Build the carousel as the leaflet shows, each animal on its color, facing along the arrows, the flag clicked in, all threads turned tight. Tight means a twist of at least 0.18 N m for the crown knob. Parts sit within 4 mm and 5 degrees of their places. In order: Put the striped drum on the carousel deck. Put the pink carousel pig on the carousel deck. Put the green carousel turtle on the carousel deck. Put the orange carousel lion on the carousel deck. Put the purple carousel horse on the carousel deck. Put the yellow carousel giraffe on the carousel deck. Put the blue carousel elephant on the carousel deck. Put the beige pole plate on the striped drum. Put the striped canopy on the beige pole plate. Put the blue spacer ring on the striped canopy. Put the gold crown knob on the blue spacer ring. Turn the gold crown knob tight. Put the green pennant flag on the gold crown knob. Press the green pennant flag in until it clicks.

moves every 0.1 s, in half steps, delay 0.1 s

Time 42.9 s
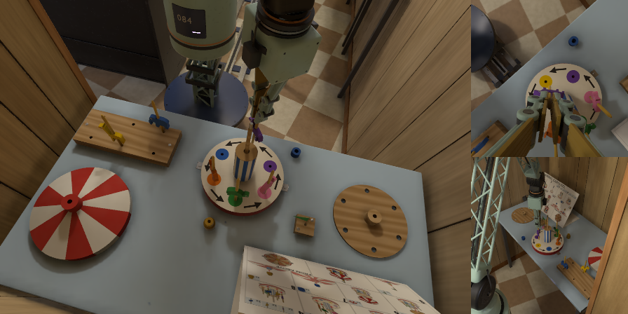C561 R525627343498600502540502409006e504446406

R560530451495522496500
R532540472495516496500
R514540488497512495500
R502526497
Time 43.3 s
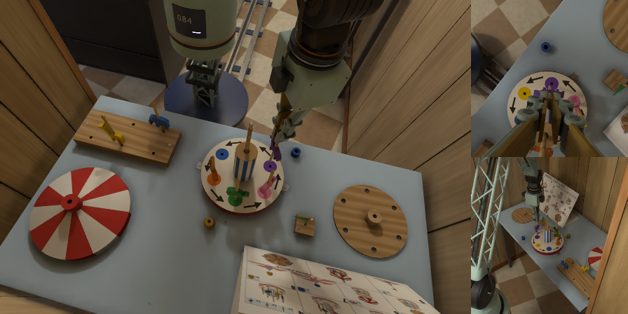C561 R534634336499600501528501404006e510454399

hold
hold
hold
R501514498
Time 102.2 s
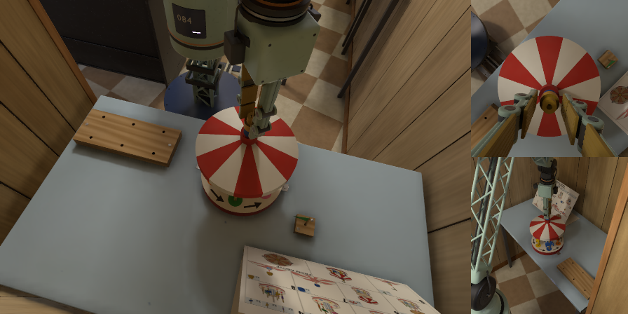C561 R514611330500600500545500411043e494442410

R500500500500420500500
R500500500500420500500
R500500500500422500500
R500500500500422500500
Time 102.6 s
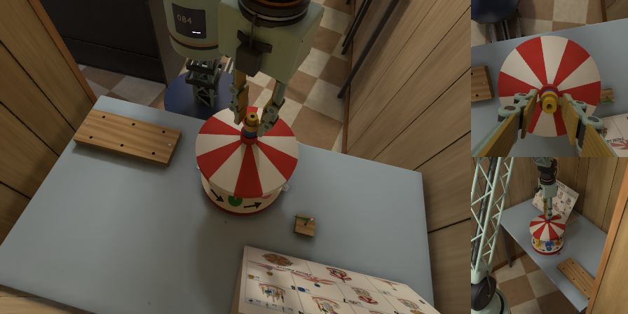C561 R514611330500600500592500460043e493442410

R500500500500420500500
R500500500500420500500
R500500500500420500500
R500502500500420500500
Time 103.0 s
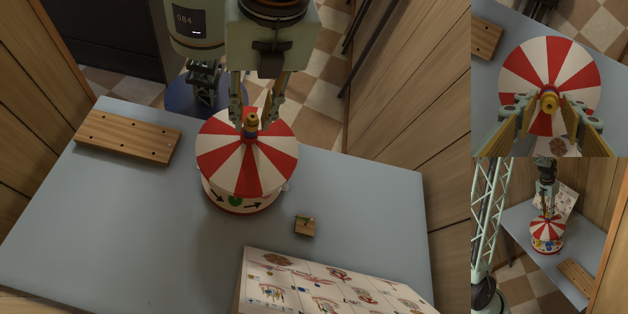C561 R514611330500600500599500514043e493442410

R500500500500420500500
R500500500500422500500
R500500500500422500500
R500500500500420500500
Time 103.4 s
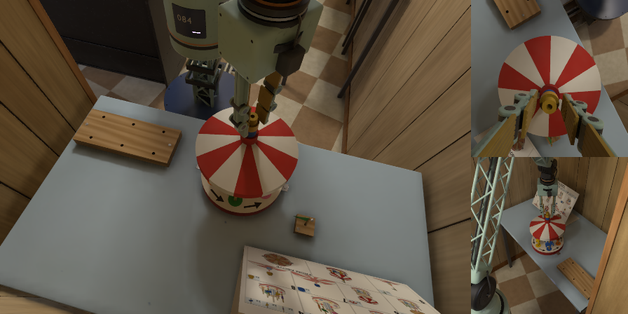C561 R514611330500600500567500574043e493442409

R500500500500420500500
R500500500500420500500
R500500500500420500500
R500500500500420500500
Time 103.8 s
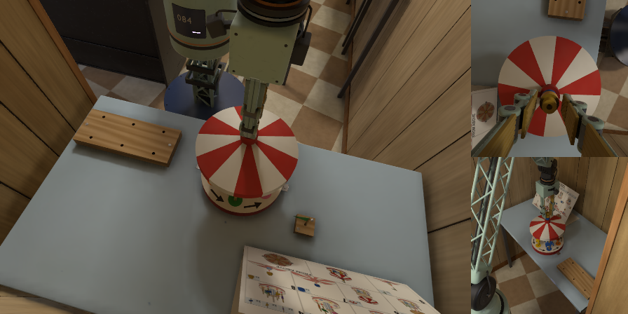C561 R514611330500600500519500598043e493442409

R500500500500420500500
R500500500500420500500
R500500500500422500500
R500500500500430500500
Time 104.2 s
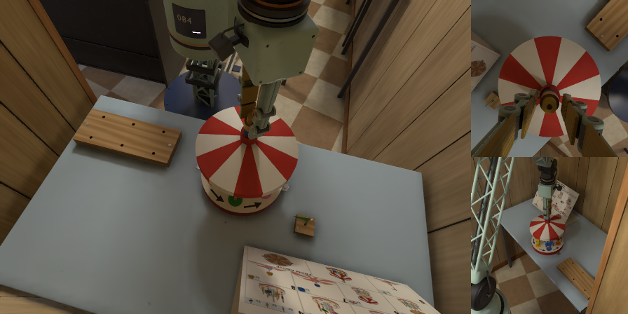C561 R514611330500600500458500591043e493442409

R500500500500440500500
R500500500500464500500
R500500500500488500479
hold
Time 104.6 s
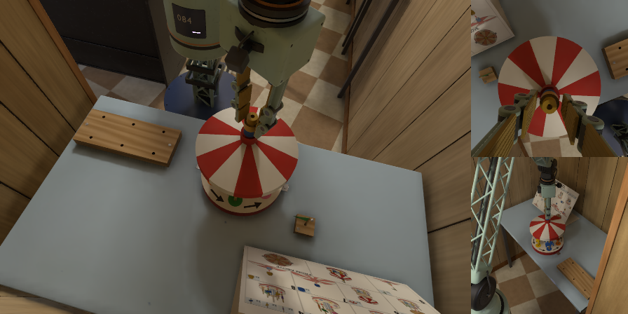C561 R514611330500600500428500570043e494442409

hold
hold
hold
hold
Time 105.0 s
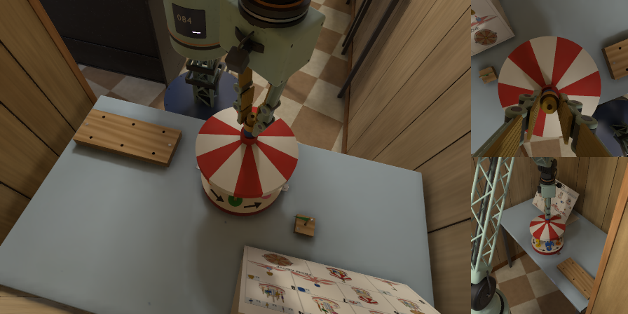C561 R514611330500600500428500570030e494442409

R500500500500502500500
R500500500500526500500
R500500500500554500500
R500500500500570500500
R500498500500576500500
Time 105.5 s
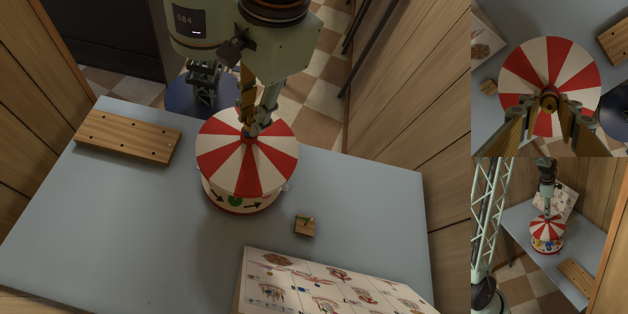C561 R514611330500600500457500590030e494442409

R500498500500580500500
R500498500499580502500
R500498500499580502500
R500498500500580500500
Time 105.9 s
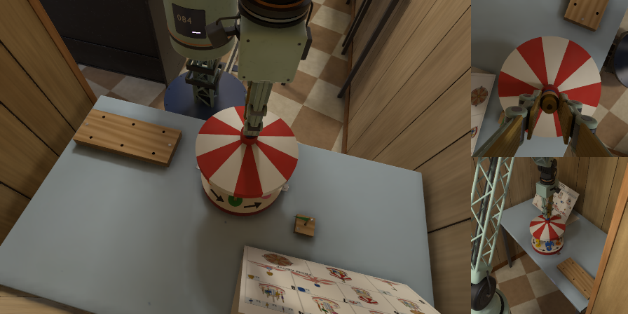C561 R514611330499600500518500598030e494442409

R500498500498580499500
R500498500498580499500
R500498500500578500500
R500498500500578500500
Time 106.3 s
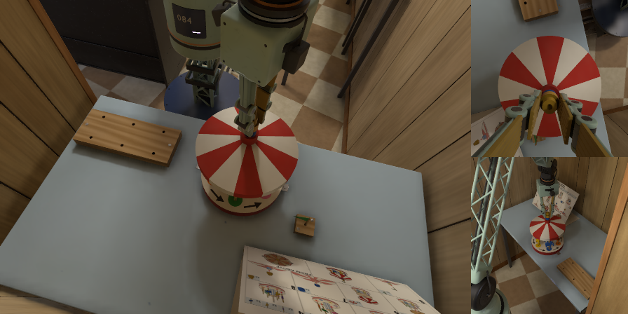C561 R514611330500600500566500575030e493442409

R500498500500580500500
R500498500500580500500
R500498500500580500500
R500498500500580500500
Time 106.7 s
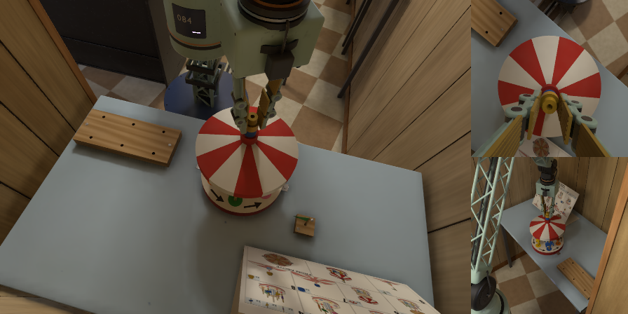C561 R514611330500600500597500523030e493442409

R500498500500580500500
R500498500500580500500
R500498500500580500500
R500498500500580500500
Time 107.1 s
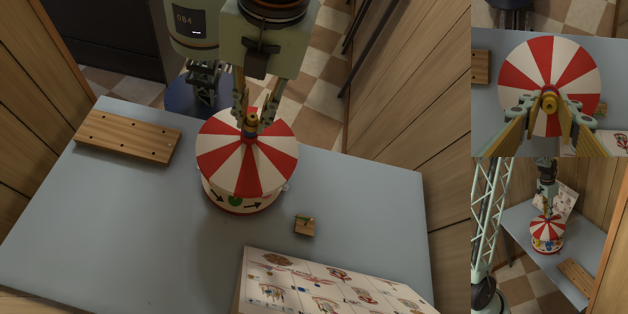C561 R514611330500600500593500462030e493442409

R500498500500580500500
R500498500500580500500
R500498500500580500500
R500498500500580500500
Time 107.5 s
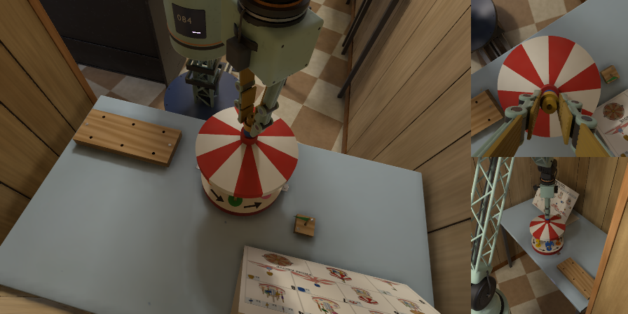C561 R514611330500600500546500411030e493442409

R500498500500580500500
R500498500500580500500
R500498500500578500500
R500498500500578500500
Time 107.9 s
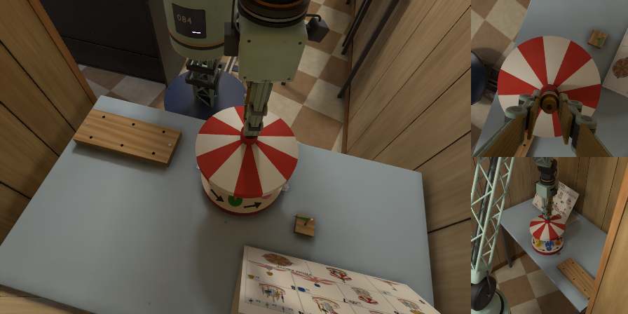C561 R514611330500600500494500400030e494442409

R500498500500580500500
R500498500500580500500
R500498500500580500500
R500498500500574500500
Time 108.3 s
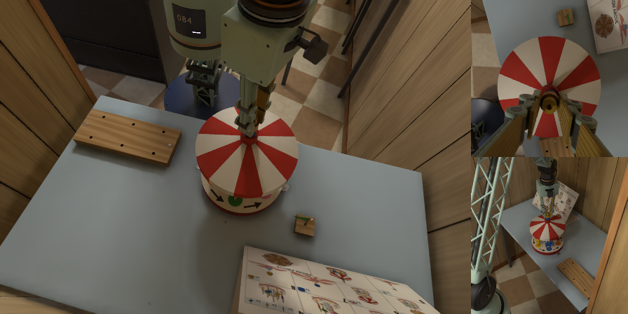C561 R514611330500600500432500427030e494442409

R500498500500568500500
R500498500500548500500
R500498500500520500500
R500498500500504500500
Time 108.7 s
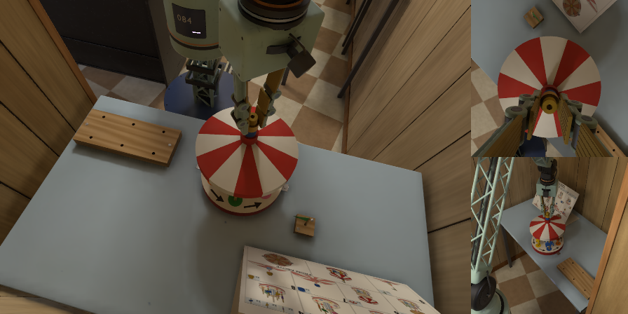C561 R514611330500600500410500456030e494442409

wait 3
R500496500
hold
hold
R500496500500500500513
hold
R500496500
hold
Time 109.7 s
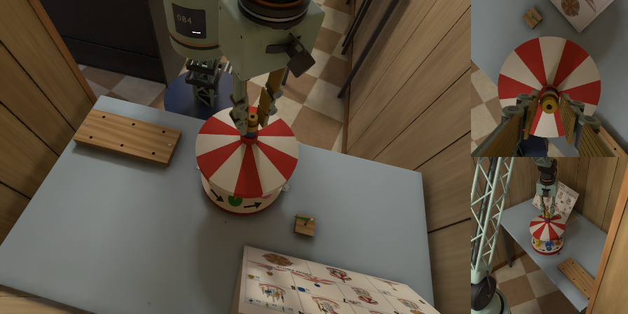C561 R514611330500600500410500456043e493441410

R500500500500484500500
R500500500500456500500
R500500500500436500500
R500502500500426500500
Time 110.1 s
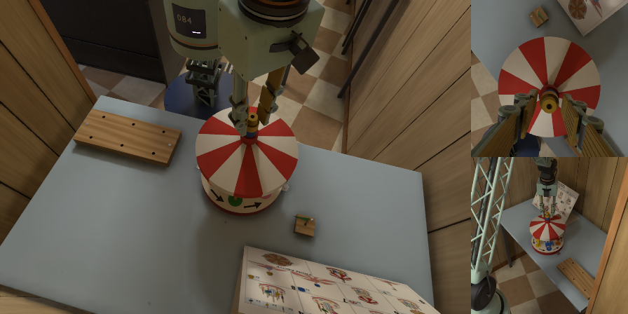C561 R514610330500600500418500442043e493441410

R500500500500420500500
R500500500500420500500
R500500500500420500500
R500500500500420500500
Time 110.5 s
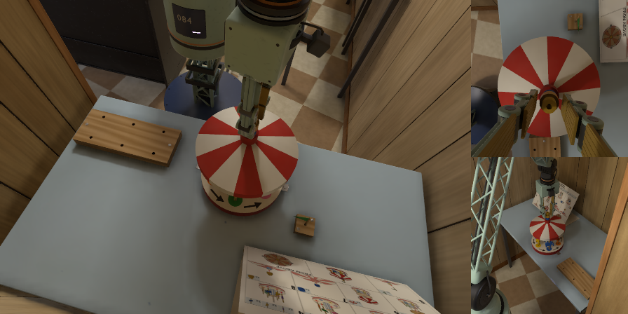C561 R514611330500600500465500406043e493442410

R500500500500420500500
R500500500500420500500
R500500500500420500500
R500500500500420500500
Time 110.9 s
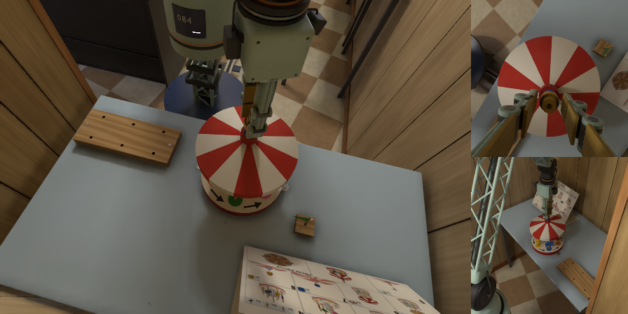C561 R514611330500600500526500404043e493442410

R500500500500422500500
R500502500500420500500
R500502500500420500500
R500500500500422500500
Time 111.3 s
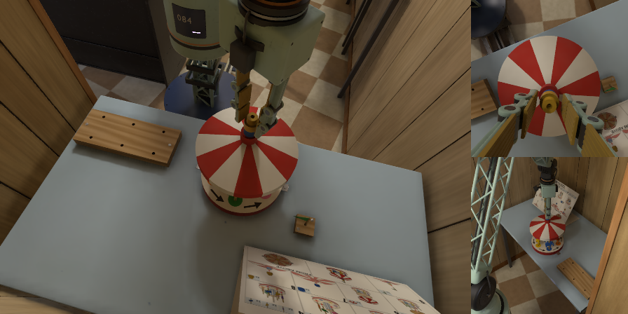C561 R514611330500600500578500437043e493442410

R500500500500420500500
R500500500500420500500
R500500500500420500500
R500500500500422500500
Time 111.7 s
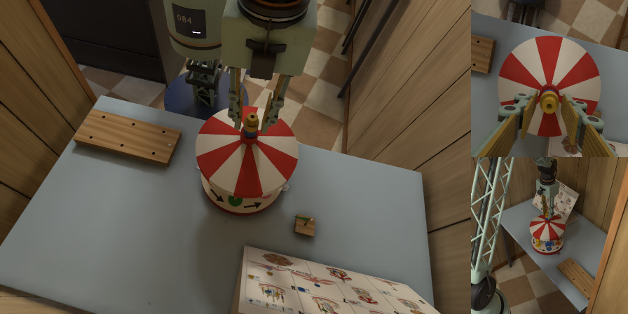C561 R514611330500600500600500494043e493442409

R500500500500420500500
R500500500500420500500
R500500500500422500500
R500500500500420500500
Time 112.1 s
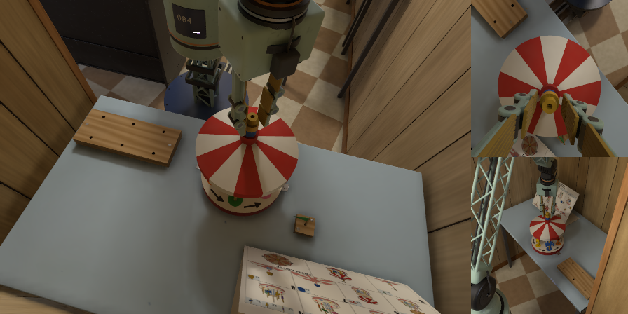C561 R514611330500600500585500553043e493442409

R500500500500420500500
R500500500500420500500
R500500500500420500500
R500500500500420500500
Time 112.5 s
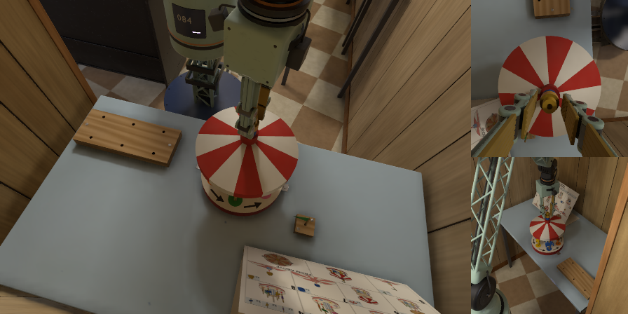C561 R514611330500600500538500592043e493442409

R500500500500422500500
R500500500500422500500
R500500500500420500500
R500500500500422500500
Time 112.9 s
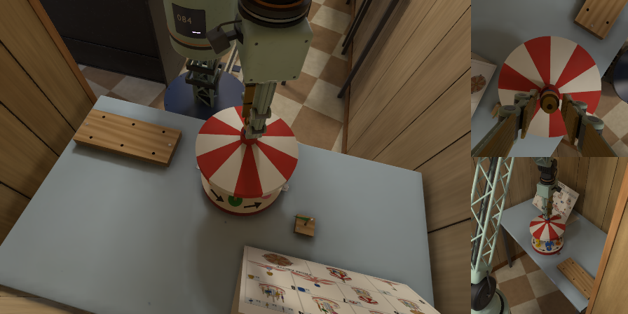C561 R514611330500600500478500597043e494442409

R500500500500430500500
R500500500500444500500
R500500500498470499500
R500500500498490499479
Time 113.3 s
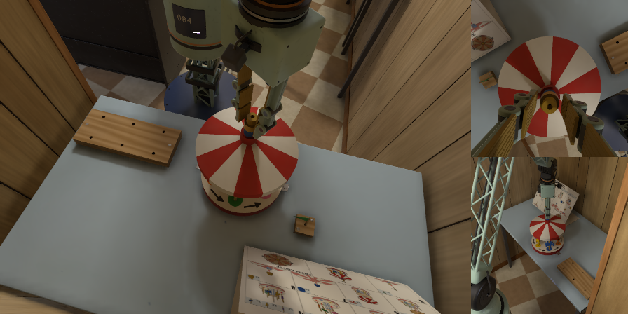C561 R514611330500600500429500570043e494442409

R500500500500500500500
hold
hold
R500500500500506500500
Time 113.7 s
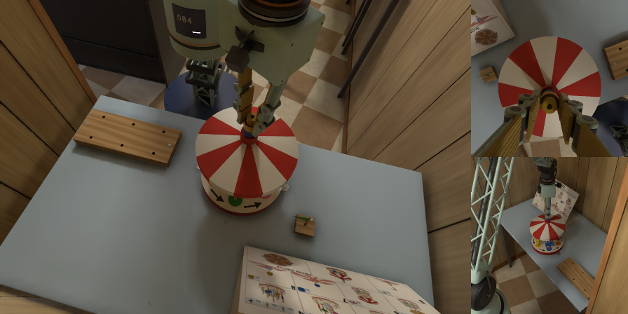C561 R514611330500600500428500570031e494442409

R500500500500532500500
R500500500500558500500
R500500500500572500500
R500500500500578500500
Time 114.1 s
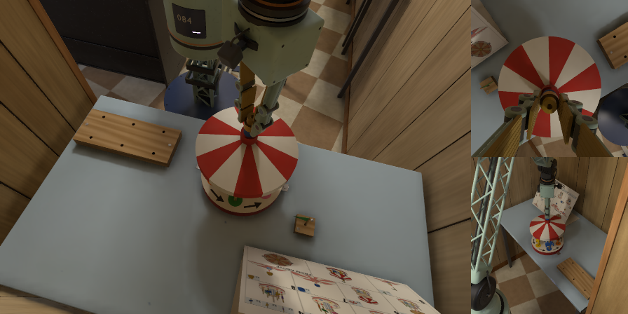C561 R514611330500600500447500585031e494442409

R500500500500580500500
R500500500500580500500
R500500500500580500500
R500500500500580500500
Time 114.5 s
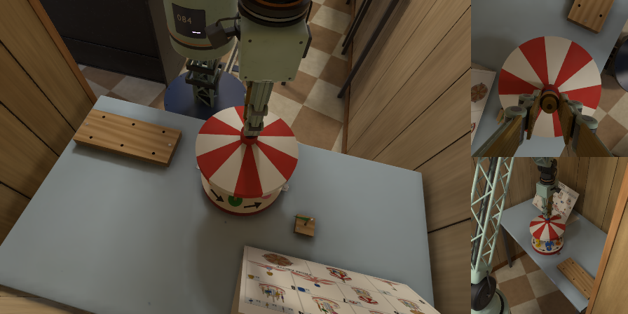C561 R514611330500600500505500600031e494442409

R500500500500580500500
R500500500500580500500
R500500500500580500500
R500500500500580500500
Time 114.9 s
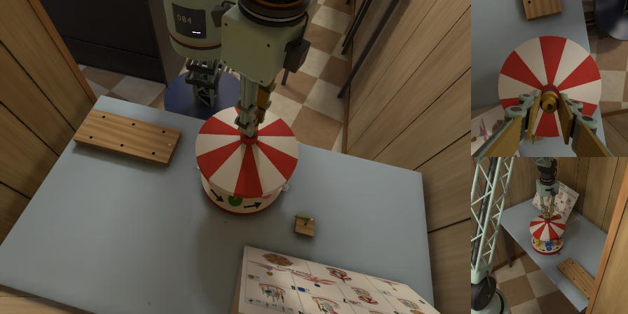C561 R514611330500600500562500578031e494442409

R500500500500580500500
R500498500500578500500
R500498500500580500500
R500498500500580500500
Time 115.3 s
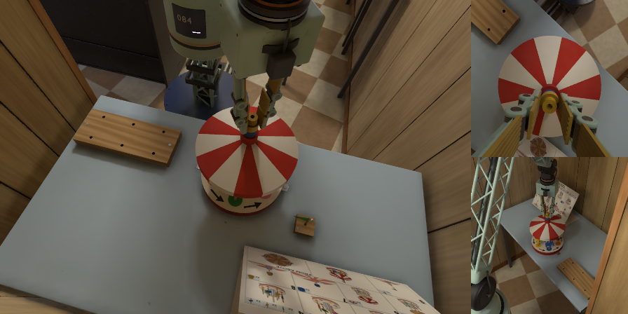C561 R514611330500600500596500528031e493442409

R500498500500580500500
R500498500500580500500
R500498500500580500500
R500498500500580500500
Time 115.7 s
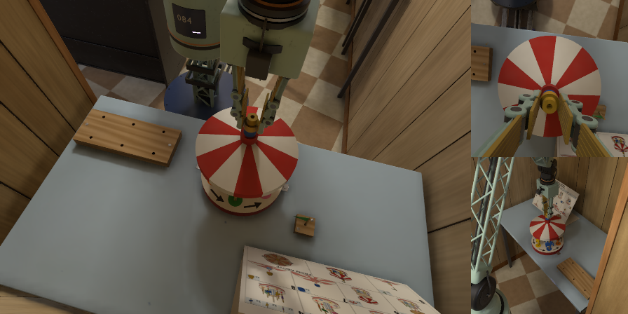C561 R514611330500600500591500459031e494442409

R500498500500580500500
R500498500500580500500
R500498500500580500500
R500498500500580500500
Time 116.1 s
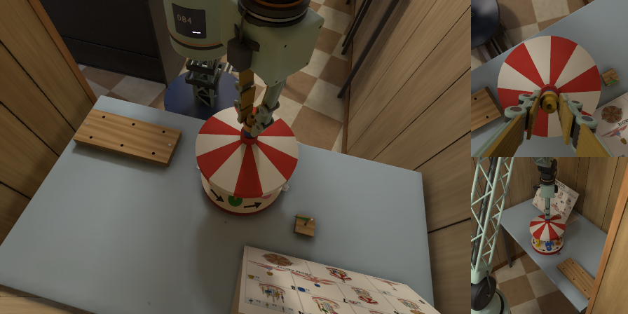C561 R514611330500600500557500418031e493442409

R500498500500578500500
R500498500500578500500
R500498500500580500500
R500498500500580500500
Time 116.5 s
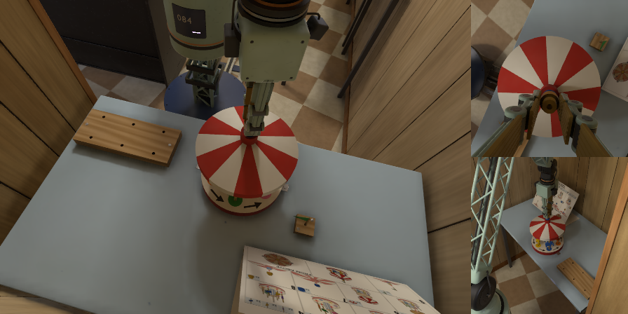C561 R514611330500600500499500400031e494442409

R500498500500580500500
R500498500500580500500
R500498500500580500500
R500498500500574500500
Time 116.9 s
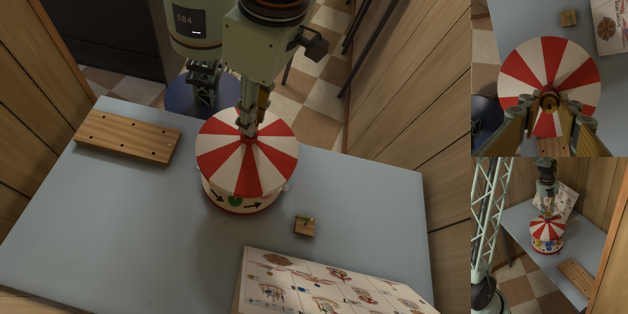C561 R514611330500600500441500419031e494442409

R500498500500564500500
R500498500500542500500
R500498500500516500500
hold
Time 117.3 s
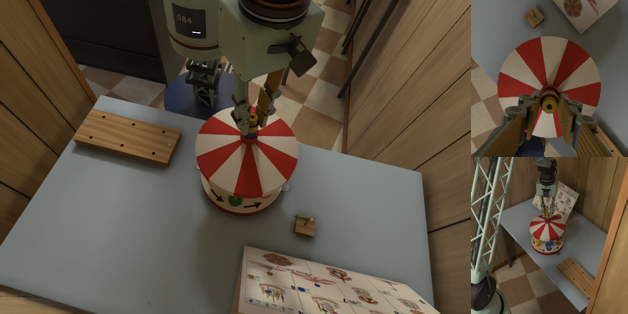C561 R514611330500600500411500455031e494442409

hold
R500498500500500500512
hold
hold
hold
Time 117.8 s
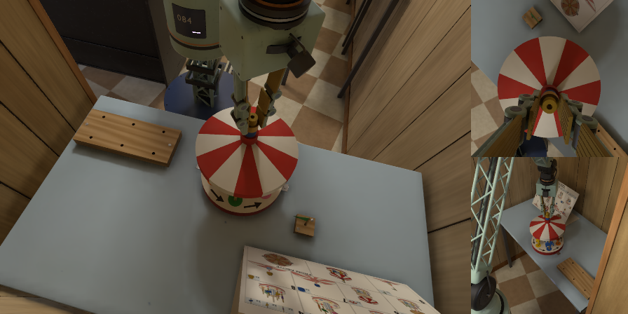C561 R514611330500600500410500456034e494442409

hold
hold
R500500500500492500500
R500500500500466500500
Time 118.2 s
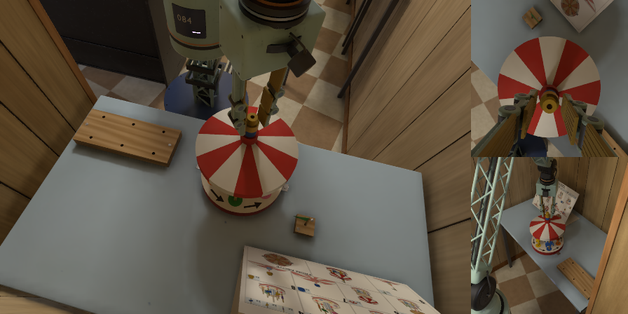C561 R514611330500600500411500455043e494442410

R500500500500440500500
R500500500500426500500
R500500500500422500500
R500500500500420500500
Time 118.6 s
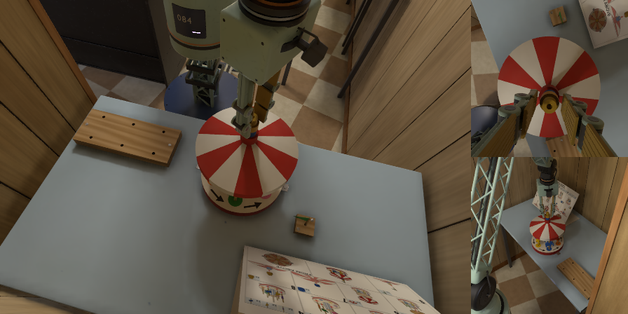C561 R514611330500600500447500415043e494442410

R500500500500420500500
R500500500500420500500
R500500500500420500500
R500500500502420501500
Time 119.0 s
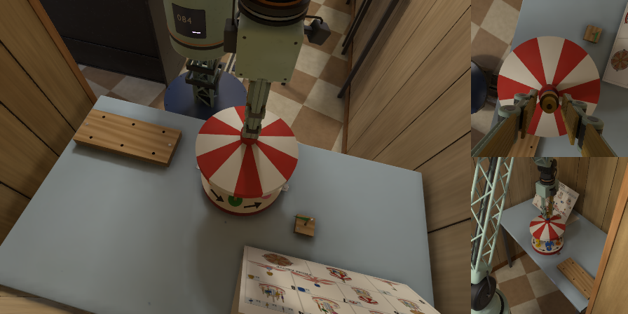C561 R514611330500600500499500400043e494442410

R500500500502420501500
R500502500500420500500
R500500500500422500500
R500500500500422500500
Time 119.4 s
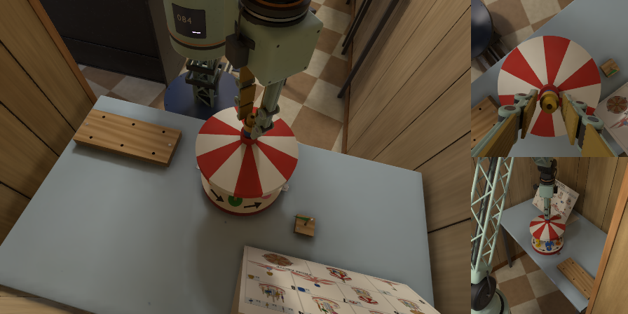C561 R513611330500600500557500418043e494442409

R500500500500420500500
R500500500500420500500
R500500500500420500500
R500500500500420500500
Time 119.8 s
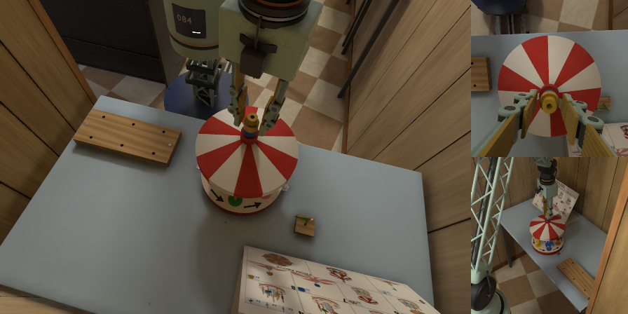C561 R514611330500600500594500466043e494442410

R500500500500420500500
R500500500500420500500
R500500500500420500500
R500500500500420500500
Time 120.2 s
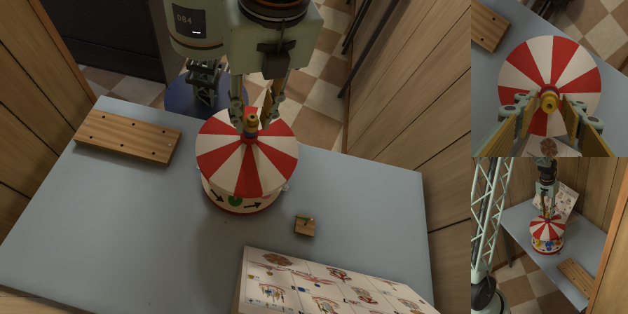C561 R514611330500600500596500528043e494442410

R500502500500422500500
R500502500500422500500
R500500500500420500500
R500498500500420500500
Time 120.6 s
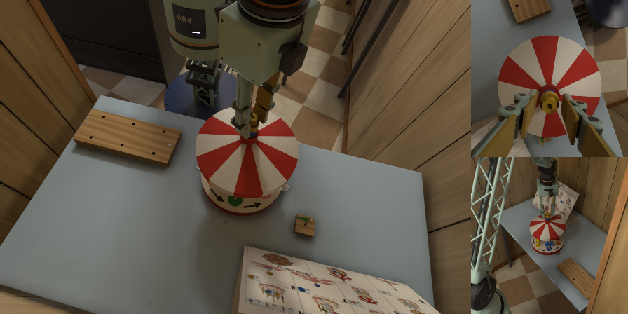C561 R514611330500600500563500578043e493442409

R500500500500420500500
R500500500500420500500
R500500500500420500500
R500500500499422502500
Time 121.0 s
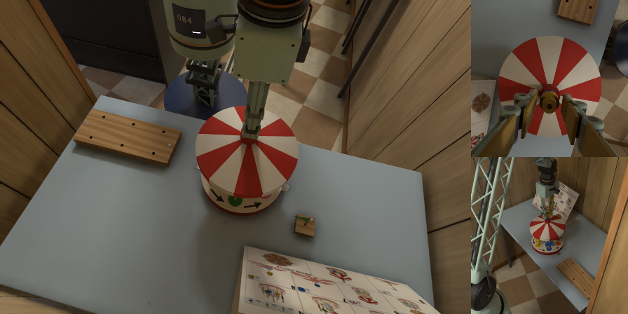C561 R514611330500600500497500600043e493442409

R500500500499420502500
R500500500500422500500
R498500499500428500500
R500502500500436500500
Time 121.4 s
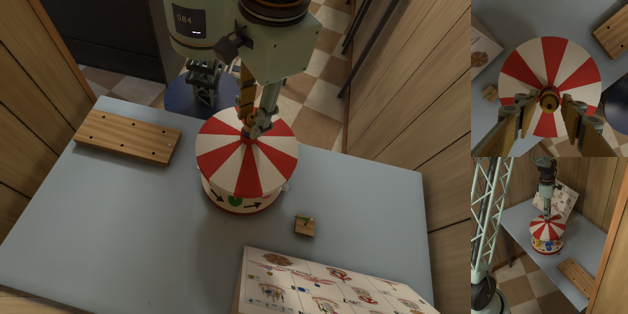C561 R513611330500600500442500581043e494442409

R500500500500460500500
R500500500500486500479
hold
hold
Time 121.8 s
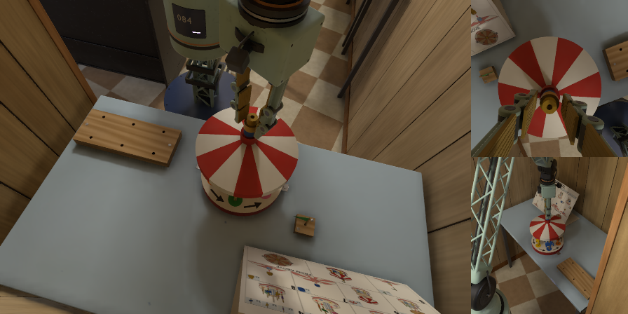C561 R513611330500600500428500569040e494442409

hold
R500500500500504500500
R500500500500524500500
R500498500500552500500
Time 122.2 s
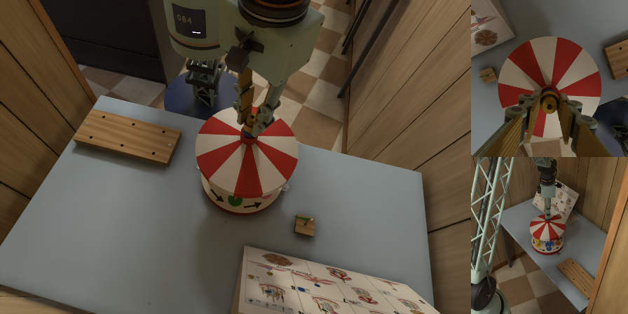C561 R514611330500600500430500572030e494442409

R500498500500570500500
R500498500500578500500
R500498500500578500500
R500498500500578500500
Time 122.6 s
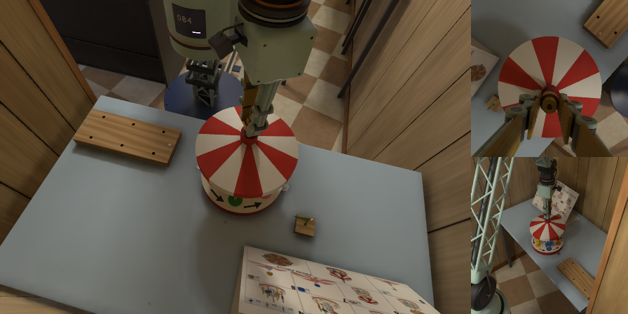C561 R514611330500600500478500597030e494442409

R500498500500580500500
R500498500500580500500
R500498500500580500500
R500498500500580500500
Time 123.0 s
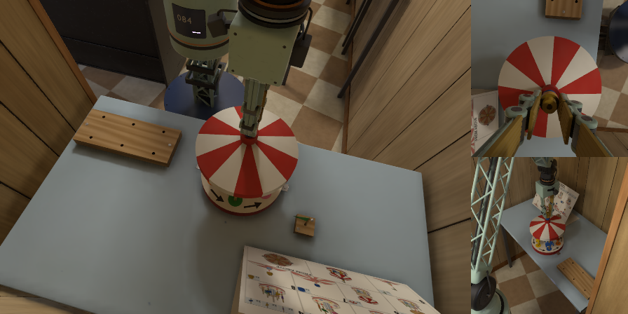C561 R514611330500600500545500589030e494442409

R500498500500580500500
R500498500500580500500
R500498500500580500500
R500498500500580500500
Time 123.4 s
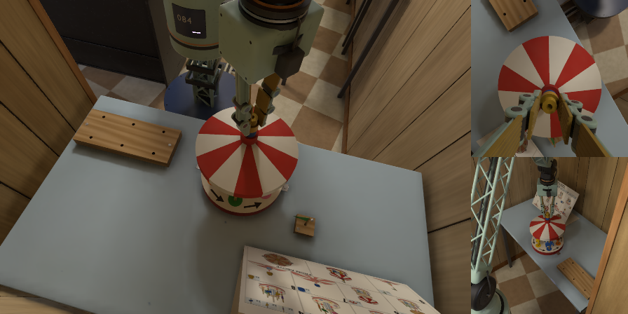C561 R514611330500600500585500553030e494442409

R500498500500580500500
R500498500500578500500
R500498500500578500500
R500498500500580500500
